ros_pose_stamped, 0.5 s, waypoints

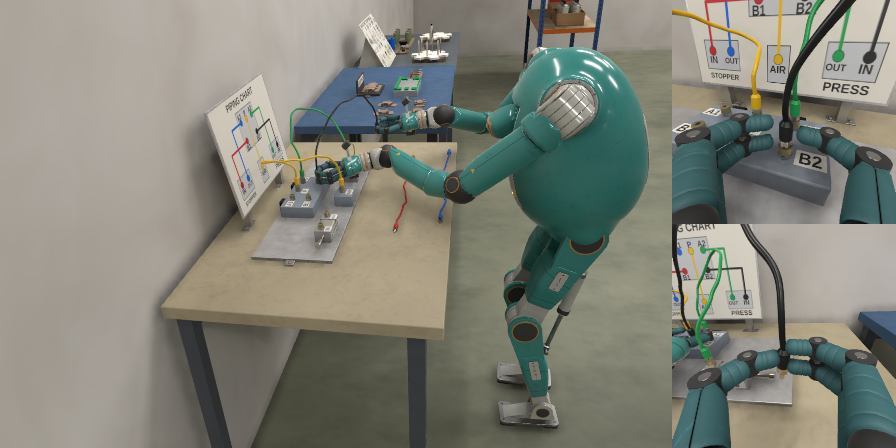R 563 -202 987, 99 9 -14, 9 -100 0, 5, tips 0 -13 129, 12 9 130, -12 10 131. L 715 64 927, 95 27 -16, 27 -96 -3, 22, tips 0 21 130, 12 -18 130, -12 -18 131. Base. Camera 259 1588 1604, 23 -85 -48, -97 -21 -8
right_pose: {position: {x: 0.5634, y: -0.2023, z: 0.9868}, orientation: {x: -0.755, y: -0.037, z: -0.654, w: 0.030}}
right_gripper: {position: 0.0051}
right_thumb: {thumb_x: 0.0000, thumb_y: -0.0126, thumb_z: 0.1293}
right_index: {index_x: 0.0115, index_y: 0.0092, index_z: 0.1304}
right_middle: {middle_x: -0.0115, middle_y: 0.0100, middle_z: 0.1309}
left_pose: {position: {x: 0.7154, y: 0.0639, z: 0.9274}, orientation: {x: -0.755, y: -0.092, z: -0.641, w: 0.101}}
left_gripper: {position: 0.0221}
left_thumb: {thumb_x: 0.0000, thumb_y: 0.0211, thumb_z: 0.1297}
left_index: {index_x: 0.0115, index_y: -0.0183, index_z: 0.1303}
left_middle: {middle_x: -0.0115, middle_y: -0.0179, middle_z: 0.1313}
base: {forward: 0.0000, left: 0.0000, turn_left: 0.000}

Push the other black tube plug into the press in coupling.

right_pose: {position: {x: 0.5631, y: -0.2023, z: 0.9861}, orientation: {x: -0.755, y: -0.037, z: -0.654, w: 0.030}}
right_gripper: {position: 0.0000}
right_thumb: {thumb_x: 0.0000, thumb_y: 0.0036, thumb_z: 0.1182}
right_index: {index_x: 0.0115, index_y: -0.0038, index_z: 0.1223}
right_middle: {middle_x: -0.0115, middle_y: -0.0050, middle_z: 0.1219}
left_pose: {position: {x: 0.6814, y: 0.0553, z: 0.9322}, orientation: {x: -0.756, y: -0.092, z: -0.640, w: 0.100}}
left_gripper: {position: 0.0280}
left_thumb: {thumb_x: 0.0000, thumb_y: 0.0229, thumb_z: 0.1297}
left_index: {index_x: 0.0115, index_y: -0.0220, index_z: 0.1303}
left_middle: {middle_x: -0.0115, middle_y: -0.0229, middle_z: 0.1307}
